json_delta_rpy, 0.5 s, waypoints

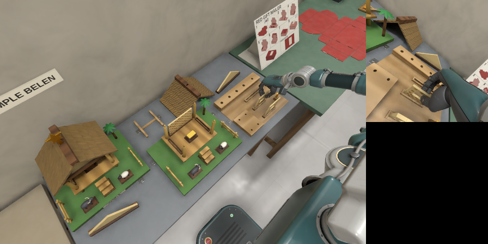R 423 -520 94, 0 0 -100, 100 -1 0, 9, tips 15 34 124, 24 58 126, 7 57 126, -10 40 66, -22 39 59. Base. Camera 213 198 897, 39 -33 -86, -67 -74 -2

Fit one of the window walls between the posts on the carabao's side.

{"arm": {"position": {"x": 0.2, "y": 0.0, "z": -0.5}, "grip": 0.00, "thumb": {"thumb_x": 0.9, "thumb_y": 11.2, "thumb_z": -3.4}, "index": {"index_x": -1.6, "index_y": -7.1, "index_z": -1.4}, "middle": {"middle_x": -0.8, "middle_y": -7.9, "middle_z": -2.3}, "ring": {"ring_x": 0.0, "ring_y": 0.0, "ring_z": -2.0}, "little": {"little_x": 1.0, "little_y": 1.0, "little_z": -1.0}}, "base": {"forward": -0.1, "left": 0.1, "turn_left": 0.0}}
